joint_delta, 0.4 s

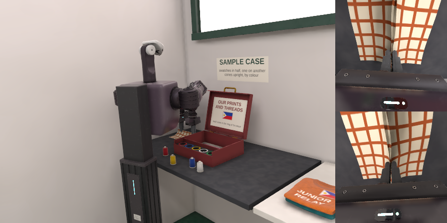R joints 94 -14 -128 41 -65 30 83, 592 30 46, 0 -1 -100, 92 -39 0, 2. L joints 93 7 -126 41 -66 28 16, 646 161 45, 0 0 -100, -92 40 0, 3. Torso joints 708. Base. Camera -1180 -888 653, 82 53 -21, 52 -85 -8

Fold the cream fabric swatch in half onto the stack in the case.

R568521540547449513495498 L566525522552447506495503 B500500500
